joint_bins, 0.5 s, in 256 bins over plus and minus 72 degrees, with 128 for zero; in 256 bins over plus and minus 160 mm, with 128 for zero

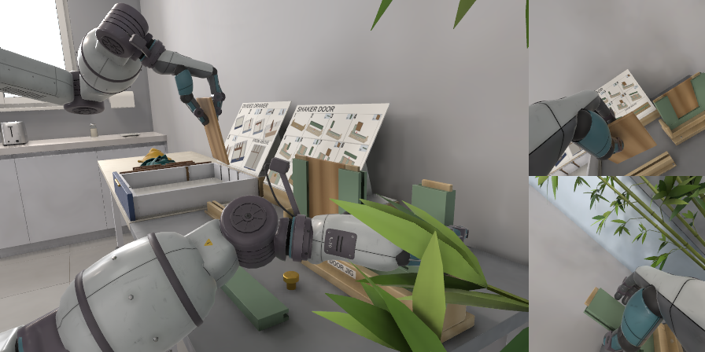R joints 21 7 5 103 -50 -43 136, 769 -414 152, 99 -1 -13, -1 -100 1, 69, tips 22 13 153, 30 103 155, 6 103 155. L joints 84 44 -68 132 33 -95 75, 626 79 314, 25 0 -97, -97 -1 -25, 1, tips 21 -46 153, 30 -66 154, 6 -69 154. Torso joints 539. Base. Camera 347 -731 342, 45 87 -21, 88 -47 -4

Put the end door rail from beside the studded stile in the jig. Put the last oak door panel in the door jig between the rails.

124 139 114 144 128 90 114 149 128 128 128 128 128 128 128 128 128 135 102 126 108 131 118 130 0 128 128 128 128 128 128 128 128 128 128 128 128 128
